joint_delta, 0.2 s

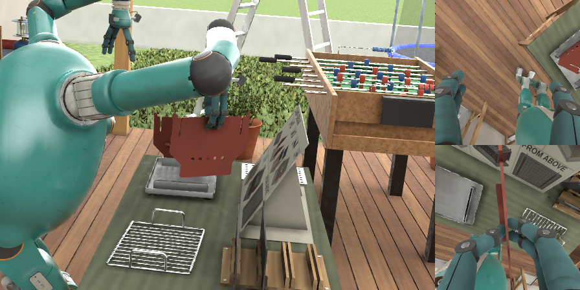R joints 119 90 -69 124 -63 98 -23, 378 -247 261, -3 0 -100, -6 -100 0, 0, tips 0 -8 145, 12 6 146, -12 6 146. L joints 119 110 -63 114 120 -112 143, 348 389 335, 0 0 -100, 26 -97 -1, 126, tips 0 75 145, 12 -74 147, -12 -74 147. Torso joints 415. Base. Camera -411 -1728 708, 46 84 -29, 88 -46 7

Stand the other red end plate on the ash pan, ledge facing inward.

R518419475505495463663501t500524486i500479488m500483491 L498501498501500503498500 T501 B500500500
